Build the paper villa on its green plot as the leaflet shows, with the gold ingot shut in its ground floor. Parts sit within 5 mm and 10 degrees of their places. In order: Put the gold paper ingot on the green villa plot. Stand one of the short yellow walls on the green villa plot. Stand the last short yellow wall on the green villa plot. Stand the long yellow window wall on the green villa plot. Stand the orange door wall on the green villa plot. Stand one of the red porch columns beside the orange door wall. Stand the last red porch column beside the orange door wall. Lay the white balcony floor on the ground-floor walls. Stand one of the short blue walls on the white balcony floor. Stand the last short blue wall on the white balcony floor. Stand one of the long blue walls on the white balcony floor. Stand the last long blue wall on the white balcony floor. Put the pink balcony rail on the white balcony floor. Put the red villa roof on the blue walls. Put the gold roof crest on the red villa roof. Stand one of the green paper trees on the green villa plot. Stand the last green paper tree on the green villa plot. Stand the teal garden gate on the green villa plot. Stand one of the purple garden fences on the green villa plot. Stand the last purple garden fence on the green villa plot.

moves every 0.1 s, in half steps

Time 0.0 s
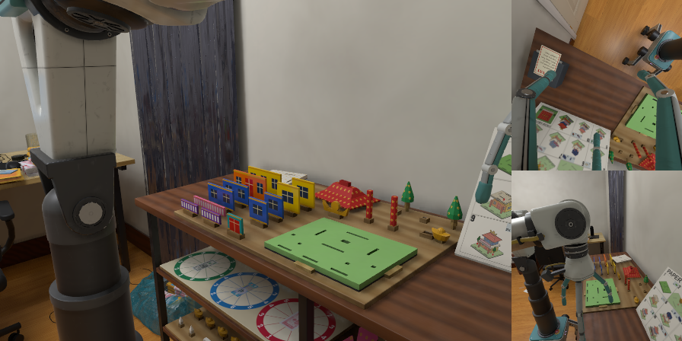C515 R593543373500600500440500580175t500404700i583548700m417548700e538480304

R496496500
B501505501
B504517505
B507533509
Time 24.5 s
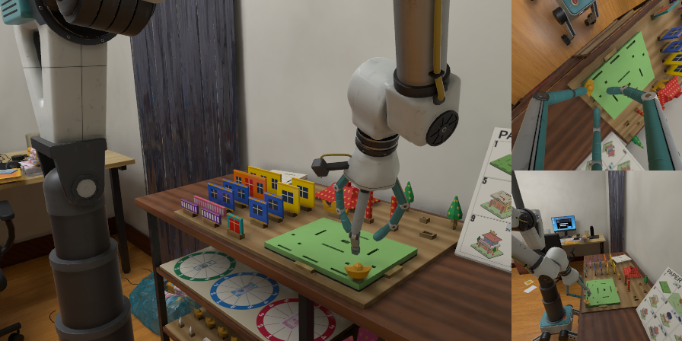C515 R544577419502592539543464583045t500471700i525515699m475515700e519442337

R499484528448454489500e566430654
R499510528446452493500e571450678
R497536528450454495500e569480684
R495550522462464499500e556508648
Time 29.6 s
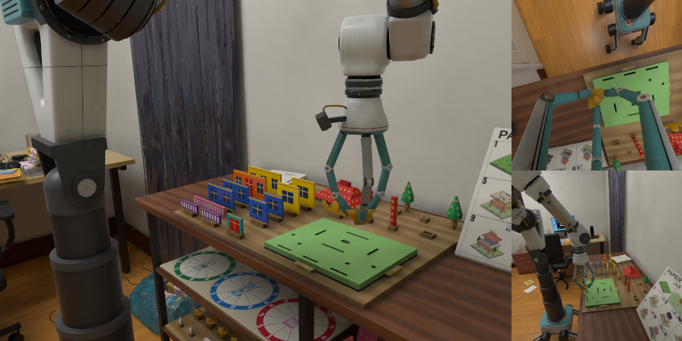C515 R544566421500600500506500600027t500481699i517511699m483510699e527422370

Re494500484
hold
Ri494494498m506495498
hold
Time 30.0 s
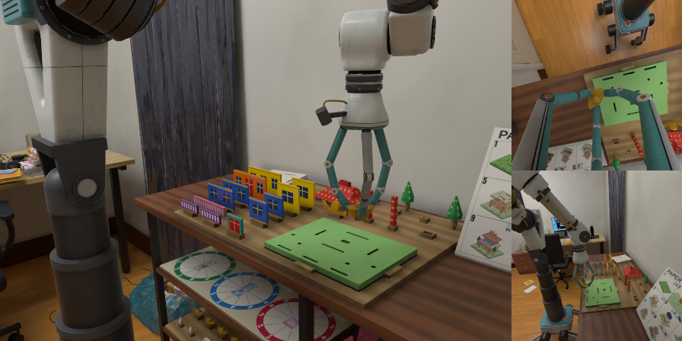C515 R544565422500600500506500600027t500481699i517510699m483510699e526422369

hold
hold
R500496496
R504494492
R508490484500498500500
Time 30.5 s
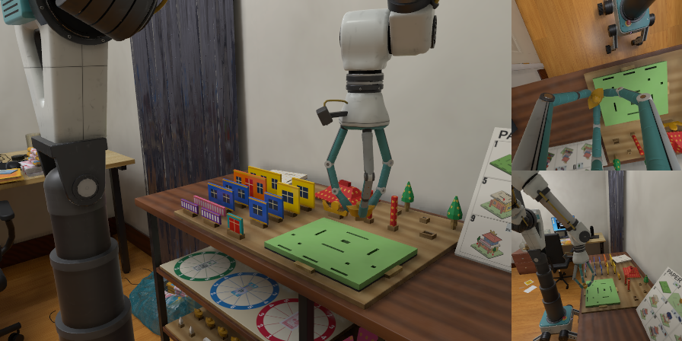C515 R544564421500600500506500600027t500481699i518510699m483510699e525422368

R515488476500496500500
R519486470500494500500
R523486461500494500500
R527486455500492500500e484522436
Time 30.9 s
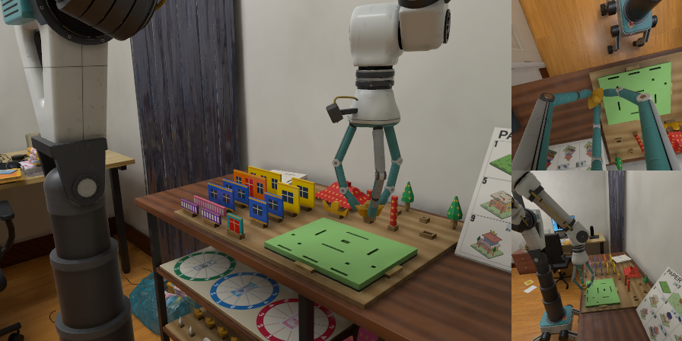C515 R547563416500600500503500600027t500481699i518510699m483510699e524423362

R527488447500490500500e482528428
R526492441498486498500e480536421
R522498437498482498500e478546417
R514508440498476500500i494496498m505494498e480560413
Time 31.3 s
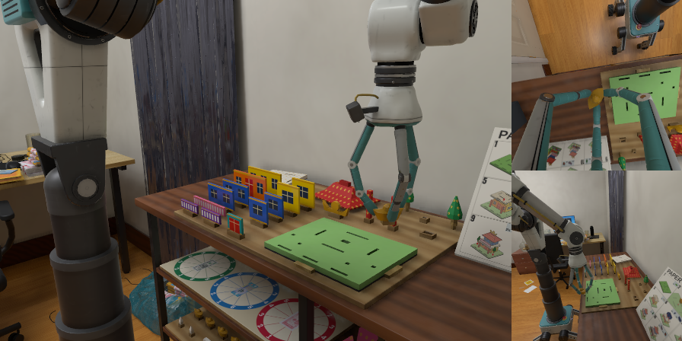C515 R552562407500600500496500600027t500481699i518510699m483510699e520427350

R505516450500474500500e482576414
R499524464500472500500e486592416
R493528478498472500500e490606422
R488532490498472500500e492616430
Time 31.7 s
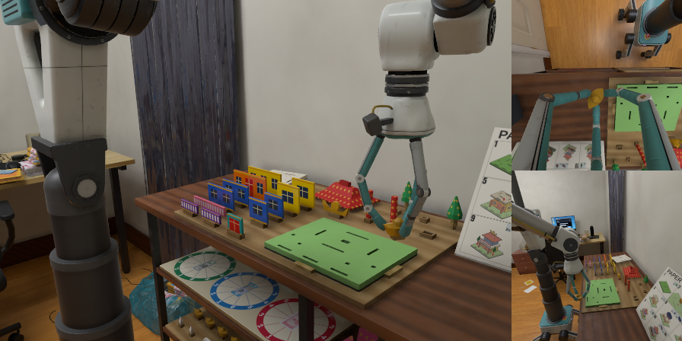C515 R553565400500600501481499598027t500481699i517510699m482509699e517441336

R486532500498472500500e492624438
R486532508500472498500e493620454
R484530516500472498500e495612466
R483528522500472498500e499598480
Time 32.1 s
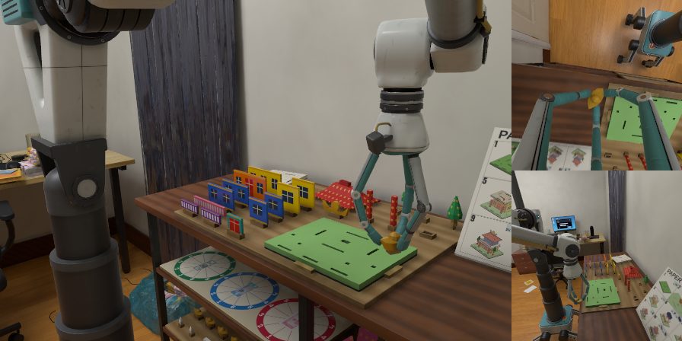C515 R551571400500600501465499594027t500481699i517510699m482509699e516460327

R481528528498470500500i495494498m506496498e506590494
R481530534498468500500e510578500
R481532538500464500500
R481532546500462500500
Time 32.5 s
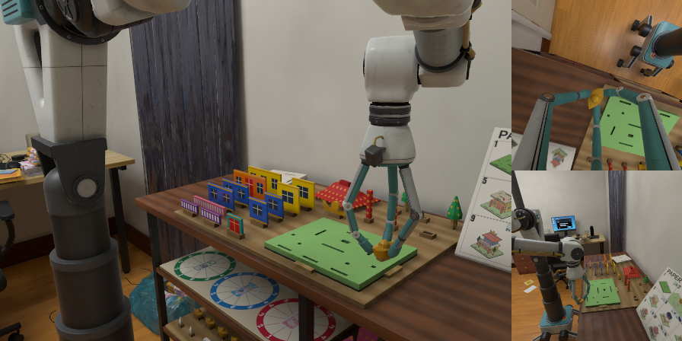C515 R549576405500600500449500586027t500481700i518510699m482510699e517474327

R479530551500458500500e519564521
R476528559500456500500e527554533
R478526567500450498500e531548541
R476526577500444498500e539544553
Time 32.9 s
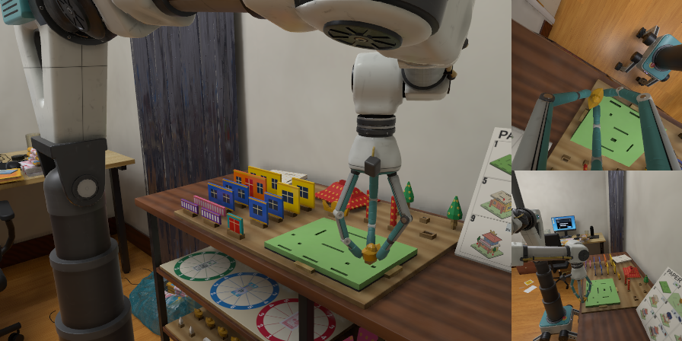C515 R546581413500600500430500572027t500481700i518510699m482510699e521485331

R476522583500440500500e541542557
R478516585500438500500e542532563
R480512587500436500500e544524569
R482508590500432500500e544518571
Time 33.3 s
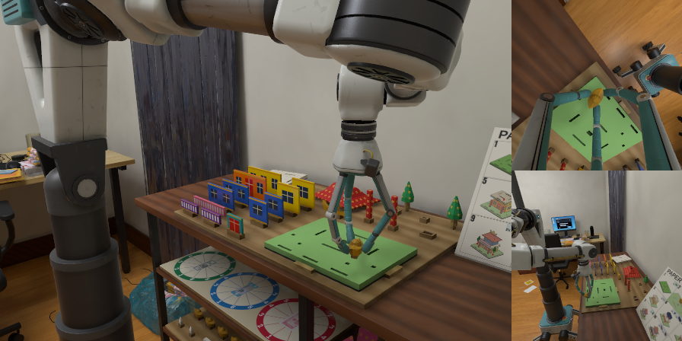C515 R543585427500600500410500543027t500481700i518510699m482510699e528491342

R484502592500430500500e544510575
R488496588500428500500e542500577
R492488586500428500500e540488575
R496484580500430500500e536482573
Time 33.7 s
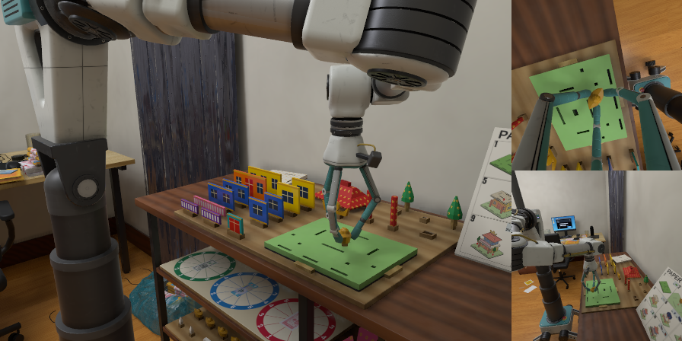C515 R541585442499600500400499503027t500481700i518510699m482510699e536492356

R502480574502432498500e532474571
R506476568502434498500e526472561
R508472558502440500500e523468557
R513472550500446500500e519468547
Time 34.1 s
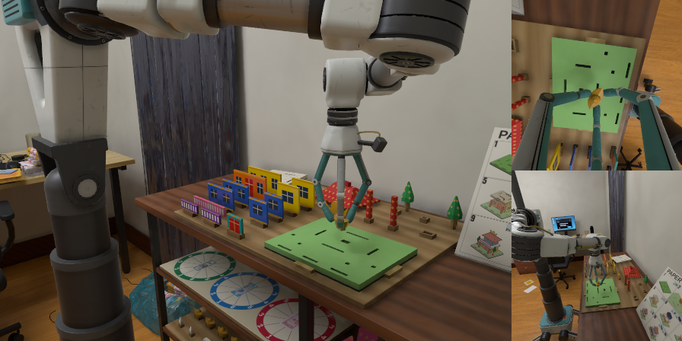C515 R542582454500600500406500465027t500481700i518510699m482510699e541488368

R513472540500454500500i494496498m505494498e513474536
R515474534500460500500e509478528
R513474526500466500500e507478522
R511478520500472500500e506482516
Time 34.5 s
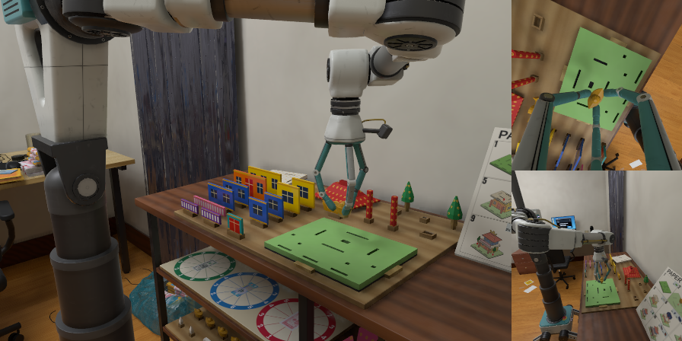C515 R545578460499600500418499443027t500481700i517510699m482509699e543484374

R510482516500478498500e504484510
R508486512500486498500e502490506
R504490508500492500500e502488504
R500494504500496500500e500498498
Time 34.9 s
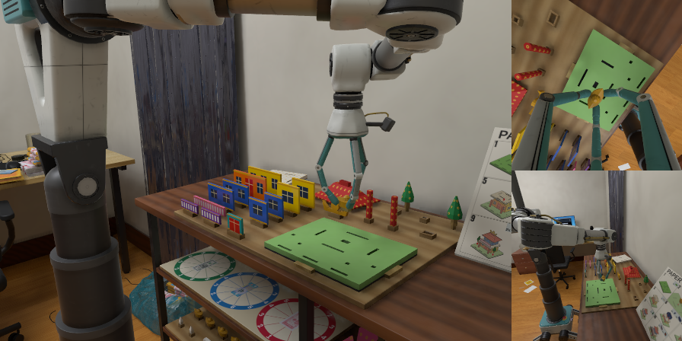C515 R547576462500600500424500435027t500481700i517510699m482509699e544481377

Rt500507498i495495498m506496498e500496496
hold
hold
hold
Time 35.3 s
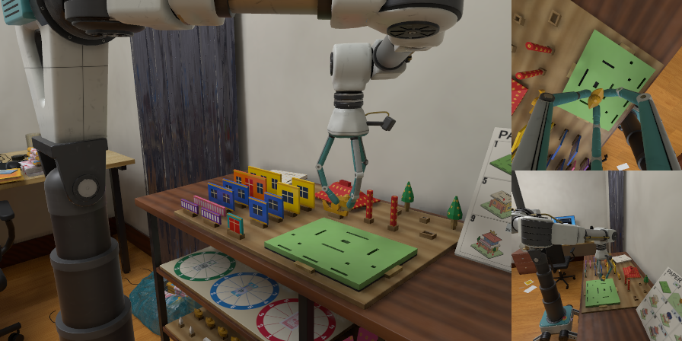C515 R547576462500600500424500435027t500481699i517510699m482510699e544480377

R496516500
R496536500
R496564500
R498578500
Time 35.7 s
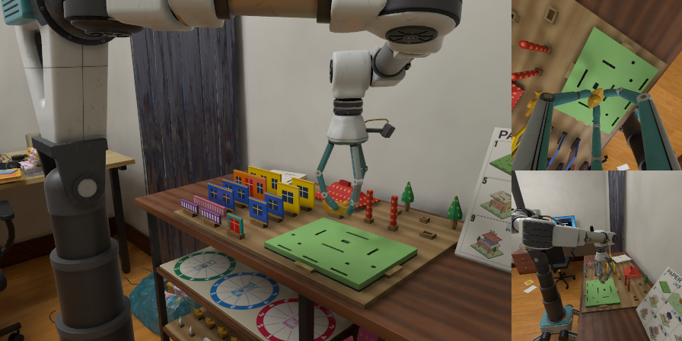C515 R547581462500600500424500435027t500481699i517510699m482510699e544482378

R498572500
R498556500
R496532500
R496518500
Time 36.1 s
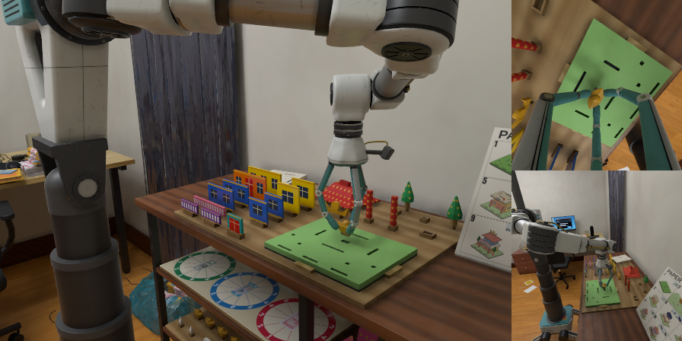C515 R547591462500600500424499435027t500481699i517510699m482510699e544487380

R496508502
R498504500
Ri496494498
R498500500
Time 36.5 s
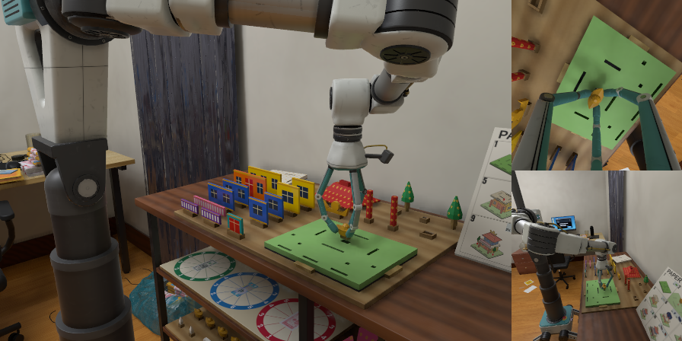C515 R547593462500600500424500435027t500481699i518510699m482510699e544488380

hold
hold
hold
R496502500502500500500i495496499
R496506500504502500500
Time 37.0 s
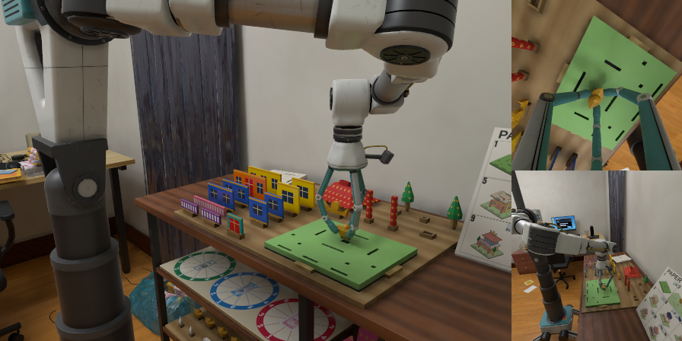C515 R547593463500600500424500435027t500481699i518509699m483510699e544488380

R496508498
R496508500
R496508500
R496510500
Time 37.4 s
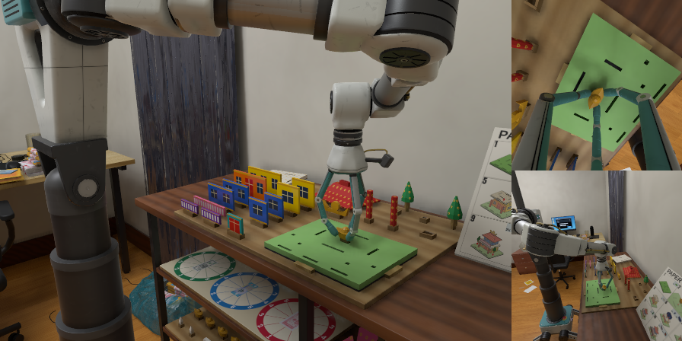C515 R546595463500600502424501435027t500481699i518510699m483510699e544489379

hold
hold
hold
hold
R498504500
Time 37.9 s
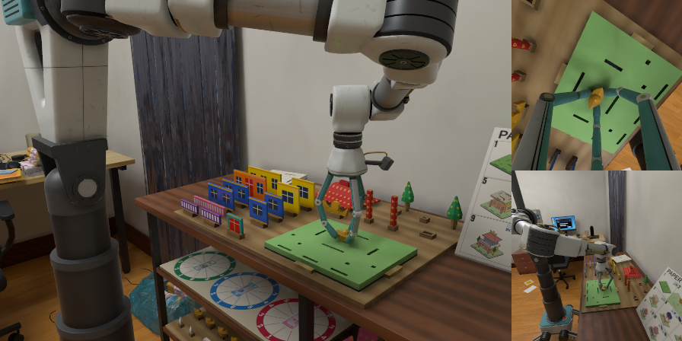C515 R546596462500600502424501435027t500481699i518510699m483510699e544489379

R498508500t500505499i495497499m503496499
Rt500502500i498499500m501499500
Rt500499500i501500500m499500500
Rt500499500i502500500m499501500
Rt500498500i503501500m498501500
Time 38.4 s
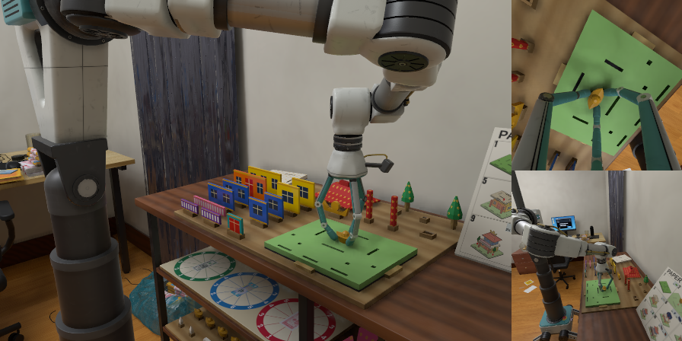C515 R547597462500600501424501435030t500479700i519511700m481511699e544490379

Rt500498500i503501500m498501500
Rt500494500i505503500m495503500
Rt500492500i505503500m495503500
hold
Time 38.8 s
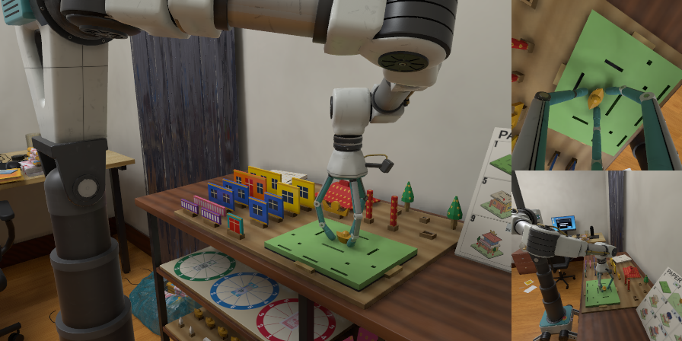C515 R547597462500600501424501435043t500472700i525513700m476514699e544490379

Rm498501500
hold
Ri500501500
Rm499500500
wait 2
R496482504500500498500
R494466512
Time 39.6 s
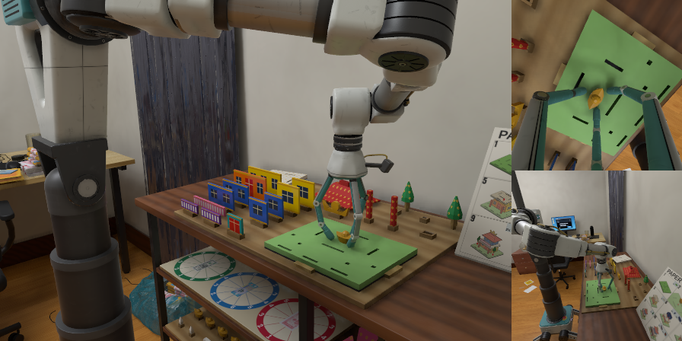C515 R546597462500600501424501435046t500470700i525515700m475514699e544490379

R487450540
R480446568
R471446597
R469448613500500498500t500504500i497498500m503499500e509484596
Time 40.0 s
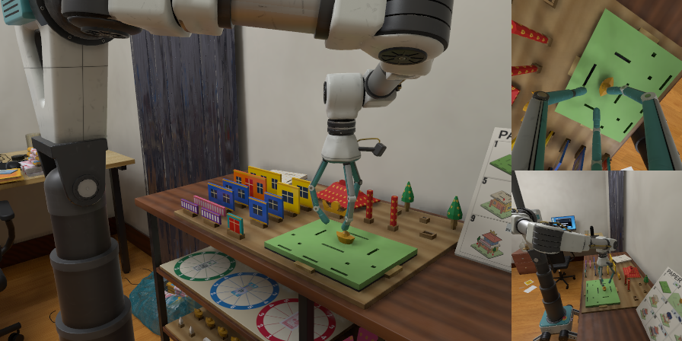C515 R544589471500600502424501435046t500470700i525515700m474514699e545488386

R467448621t500509500i492495500m507496500
R465450621t500502499i498499499m502499499
R465448621t500509498i489494497m511494497
R465450621502500498500t500503500i498499500m502499500
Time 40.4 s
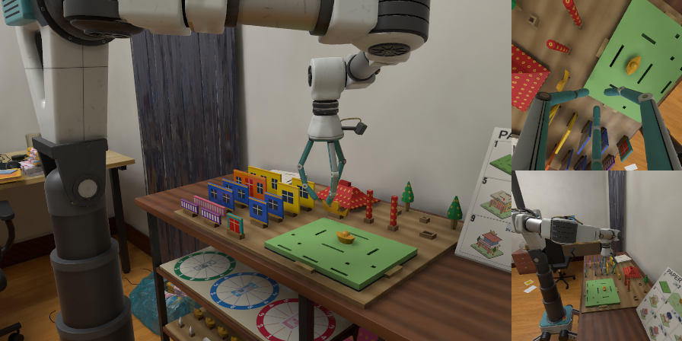C515 R539581491501600501424502435033t500476699i519511699m480512698e545485405

R465448623i497498501m502499501
R465450623t500502501i500500502m501499502
R465452621500498498500t500510497i488493496m512493496
R467458617t500502500i499499500m501499500
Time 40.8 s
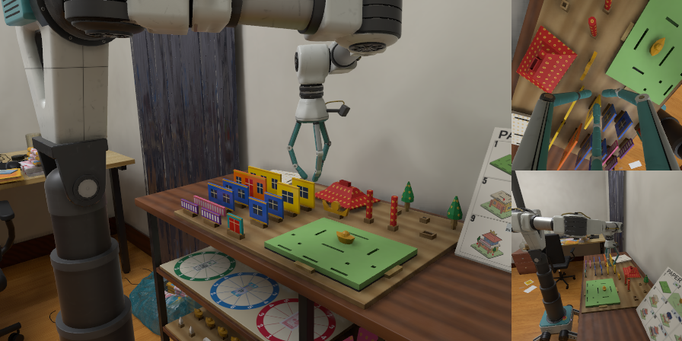C515 R534573512502600502424503435020t500484699i514508699m486508699e542483424

R469482599502498496500m499501501
R476510577
R485528548502500498500
R491532526
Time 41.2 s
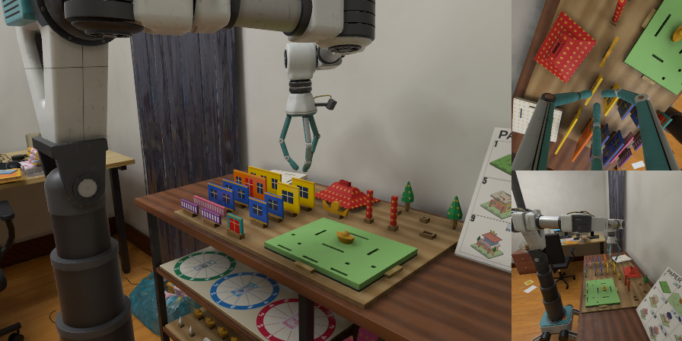C515 R530573526503600502425504435022t500483699i515509700m485509700e537484437

R496524508
R496516502
R496508500
R498504500
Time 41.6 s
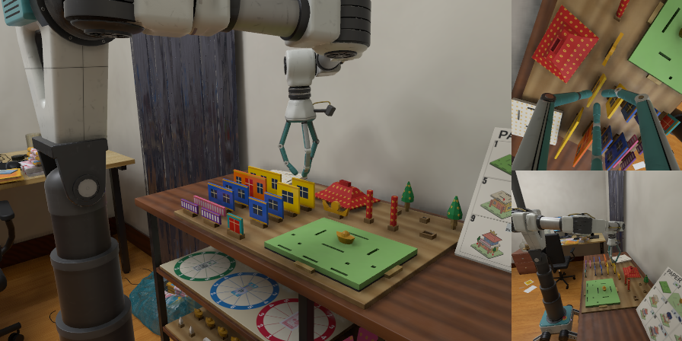C515 R530576527503600503424504435022t500483699i515509700m485509700e536486438

hold
hold
hold
hold
R496510500
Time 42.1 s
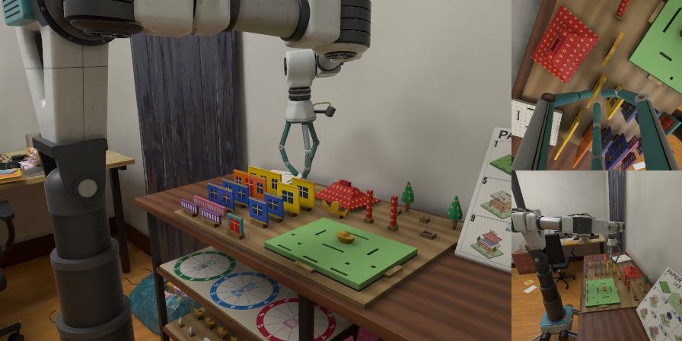C515 R530577527503600503424504435022t500483699i515509700m485509700e536486438

R496522500
R496536500
R498542500500500498500
R498542500
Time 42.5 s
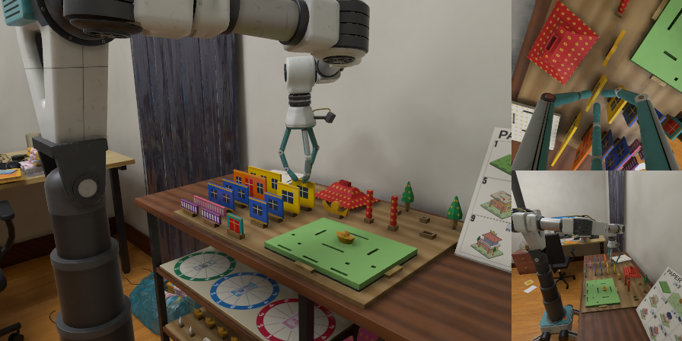C515 R530582527503600503424504435022t500483699i515509700m485509700e535489439

R496534500
R496518500
R496508500
hold
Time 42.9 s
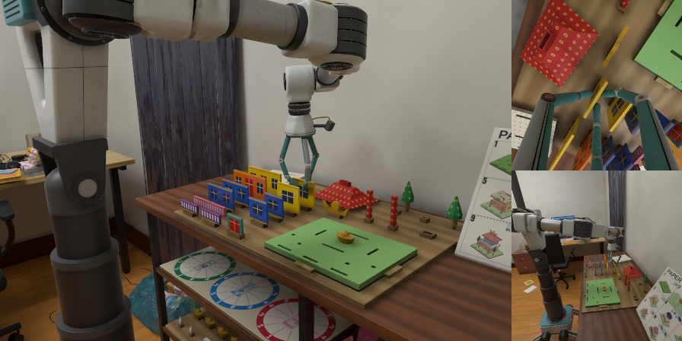C515 R530586527503600503424504435022t500483699i515509700m485509700e534491439

Rt500503500i497499500m503498500
Rt500505500i495498500m505497500
Rt500505500i495497500
Rt500505500i496497500m505497500
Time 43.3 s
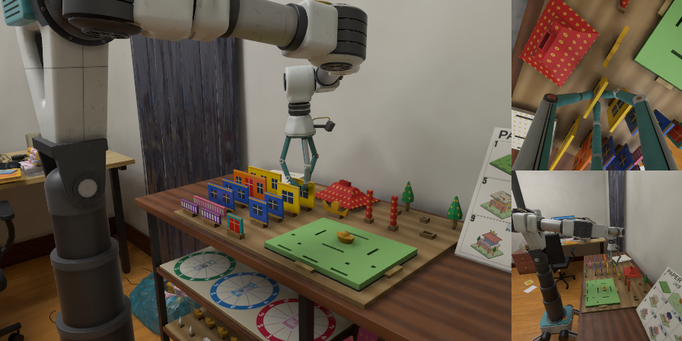C515 R530587527504600503424504435013t500487699i511507700m489507700e534491439

Rt500505500i496497500m505497500
Rt500505500i495497500m505497500
Rt500500499i495497500m500499500
Rt500499499i495496499
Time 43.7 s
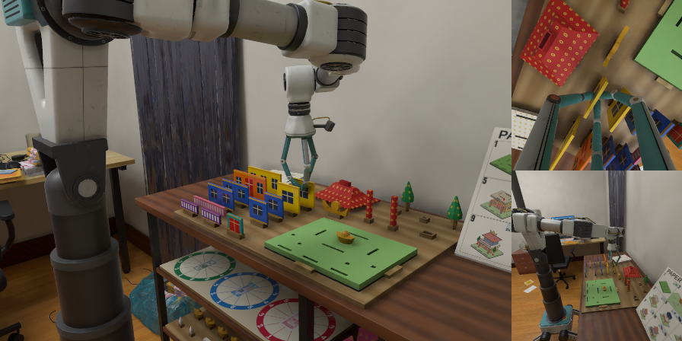C515 R530587527504600503424504435007t500489700i507505700m492505700e534491439

Rt500503499i498498499m503498499
Rt500509498i495496497m509495497
Rt500513497i491494496m513493495
Rt500511496i490493495m510492495
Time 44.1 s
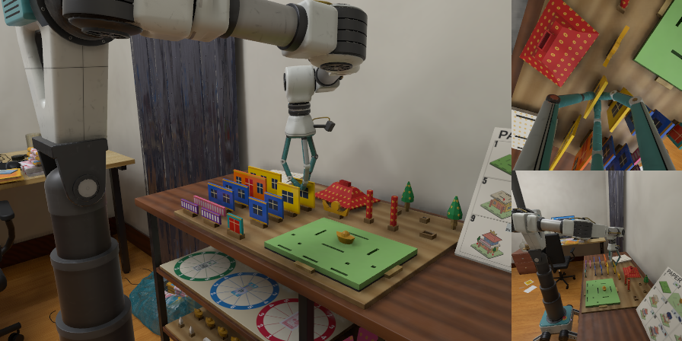C515 R530587527503600503424504435003t500490700i506505700m495505700e534491439

Ri491492496m508491496
Rt500509497i491491495m507491496
hold
Ri490493496m510493496
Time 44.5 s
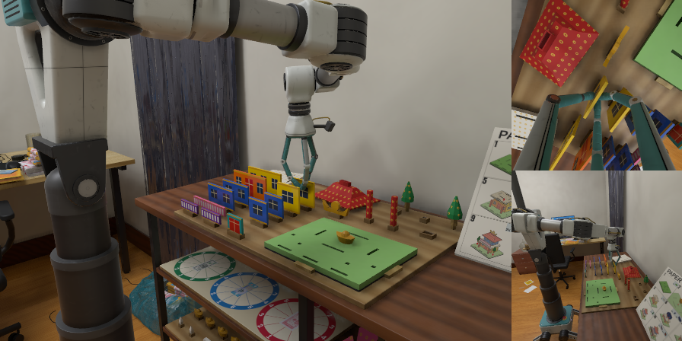C515 R530587527503600503424504435003t500490700i505504699m495504699e534491439

hold
hold
R498484500
R498468498500502500500
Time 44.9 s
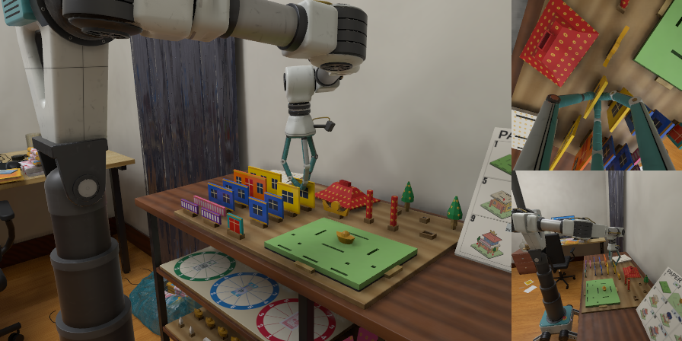C515 R530586527503600503424504435003t500490700i505505700m495505699e534491439

R502450488500514500500
R507444470500526500500
R520452438500544502500
R530468407500558502500e538474413
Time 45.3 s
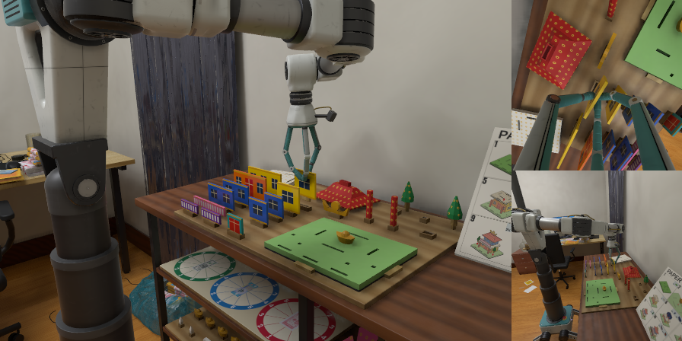C515 R531578524504600503417505444003t500490700i505505699m495505699e537487435

R541480383498566502500
R543484375498570502500
R543486375498570502500m509492495
R541488375498572502500
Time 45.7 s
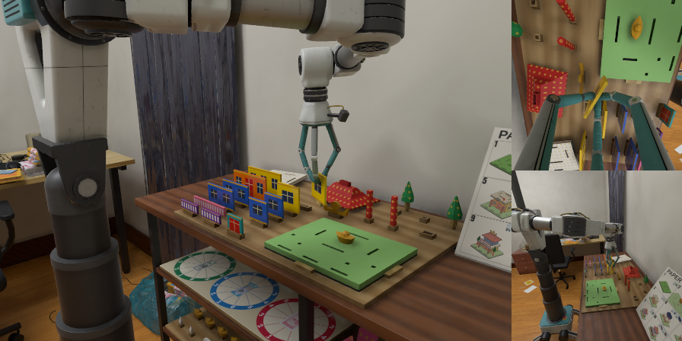C515 R539576504503600501402503480003t500490700i505504699m495505699e544484416

R541488377498572500500
R541486377498572500500
R543486377498570500500
R543486377498570500500
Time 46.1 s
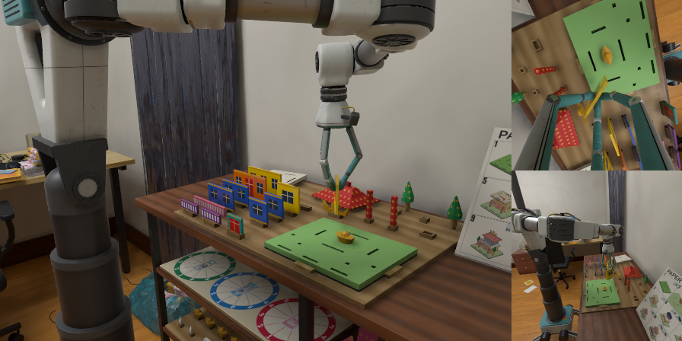C515 R546574483503600500402503521002t500490700i505504699m495504699e546482396

R543486375498570500500
R541488377498570500500e487486386
R539492383498568500500
R535502395498562498500
